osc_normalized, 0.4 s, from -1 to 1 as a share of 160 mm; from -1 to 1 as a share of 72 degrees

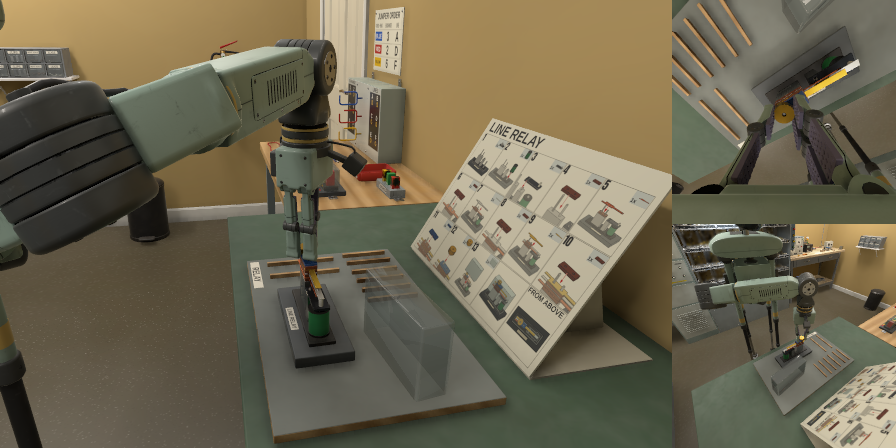R 620 143 978, 0 1 -100, -28 -96 -1, 22. Base. Camera 696 -510 1266, -5 93 -37, 100 5 1

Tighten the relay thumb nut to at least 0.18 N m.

[0.000, 0.000, 0.000, 0.000, 0.000, -0.073, 0.79, 0.000, 0.000, 0.000]
